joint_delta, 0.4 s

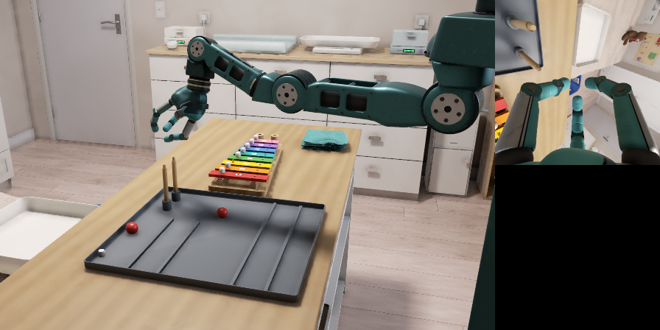R joints -18 82 32 15 -111 10, 733 258 975, 61 33 -72, 76 2 65, 29, tips 0 -22 152, 20 11 153, -20 12 152. Torso joints 491. Base. Camera -369 960 1366, 69 -63 -35, -67 -74 0

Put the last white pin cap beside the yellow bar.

R371495513250494323499t500501500i500500500m500500500
